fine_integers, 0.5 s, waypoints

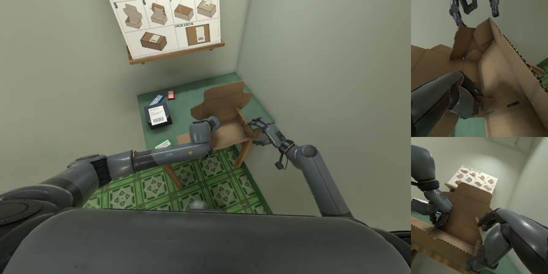R 495 -211 884, 48 54 -69, 68 26 68, 77, tips 17 0 123, 28 93 125, 6 93 124, -13 40 67. L 539 0 838, 38 29 -88, -65 76 -3, 0, tips 15 -42 123, 24 -56 124, 6 -53 124, -14 -43 57. Base. Head 2 58. Camera 113 2 1446, 53 2 -85, 3 -100 0
49539,-21150,88392,14072,23744,11584,7682,1696,-5,12349,2784,9348,12464,560,9305,12443,-1309,4004,6666,53881,40,83805,-9341,24846,1956,0,1530,-4181,12265,2430,-5595,12425,560,-5330,12448,-1355,-4287,5671,0,0,0,317,10156

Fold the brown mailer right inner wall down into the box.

51716,-20345,87865,14052,23349,11630,7563,1689,6,12351,2788,9100,12499,560,9292,12441,-1311,4003,6676,53944,467,81924,-9388,25061,2182,0,2136,-7176,10725,2315,-4044,11738,560,-3722,11553,-1342,-4248,5669,-1,0,-1,299,10146
